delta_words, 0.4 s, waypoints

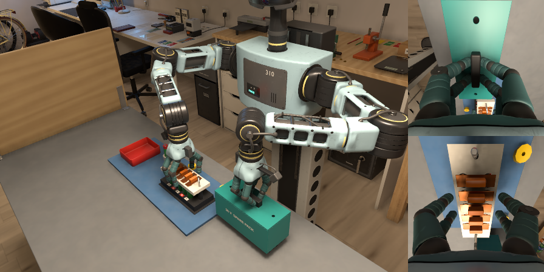R -119 666 834, 0 100 0, 76 0 65, 76, tips 18 -46 131, 19 46 131, -19 46 131, -19 -46 131. L 75 618 659, 0 100 0, -77 0 -64, 9, tips 19 12 130, 19 -13 130, -19 -13 131, -19 12 131. Base. Camera 753, -4 53 84, 100 8 0

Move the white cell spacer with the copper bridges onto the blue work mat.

R right 0 close 14t500509500i500493500m500493500r500507500 L up 1 close 9t500469481i500546460m500545459r500455459
